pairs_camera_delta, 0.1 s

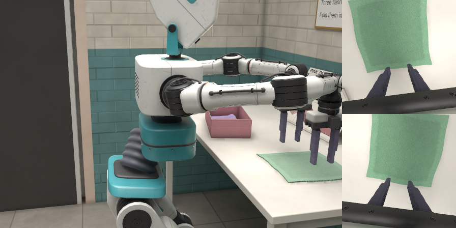R 501 151 1209, -1 96 28, 98 -5 19, 52. L 460 95 1408, -1 96 27, -98 5 -19, 52. Base. Camera 536, 1 -96 -27

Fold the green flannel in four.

R: position x=+4 y=+2 z=+1 rotation rx=-0.2 ry=+0.0 rz=+0.2 | L: position x=+4 y=+2 z=+2 rotation rx=-0.2 ry=-0.1 rz=+0.2 | base forward=+0 left=+0 turn_left=+0.0
